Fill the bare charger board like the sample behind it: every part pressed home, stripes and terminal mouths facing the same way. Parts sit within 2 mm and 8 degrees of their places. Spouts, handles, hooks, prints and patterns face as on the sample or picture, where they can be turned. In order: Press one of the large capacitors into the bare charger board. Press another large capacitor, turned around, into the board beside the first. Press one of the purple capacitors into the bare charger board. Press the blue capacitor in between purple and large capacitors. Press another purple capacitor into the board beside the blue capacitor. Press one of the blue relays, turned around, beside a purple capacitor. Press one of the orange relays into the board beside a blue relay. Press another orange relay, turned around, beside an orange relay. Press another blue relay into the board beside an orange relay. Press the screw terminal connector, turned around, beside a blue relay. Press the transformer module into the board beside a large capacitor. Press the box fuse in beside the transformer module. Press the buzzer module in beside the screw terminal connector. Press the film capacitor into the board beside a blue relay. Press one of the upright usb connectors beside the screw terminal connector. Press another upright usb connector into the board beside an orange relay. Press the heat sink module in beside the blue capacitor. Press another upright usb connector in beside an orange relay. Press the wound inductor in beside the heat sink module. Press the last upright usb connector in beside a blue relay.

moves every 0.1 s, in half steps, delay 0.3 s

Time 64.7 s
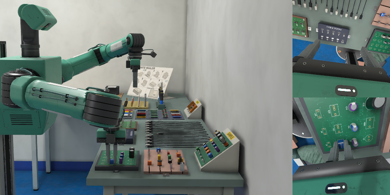C508 R464621619500600500600500499014e465551527 L485558721499600500502500400110e433523794

R497500499500500500510
R497498499
R496496499
hold
hold
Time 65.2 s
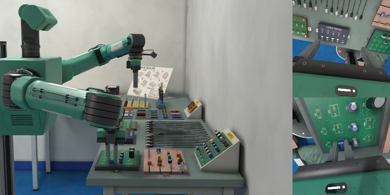C508 R464621619500600500600500499024e465551526 L485558721499600500503500400110e433523794

hold
hold
R500482500
R500464500
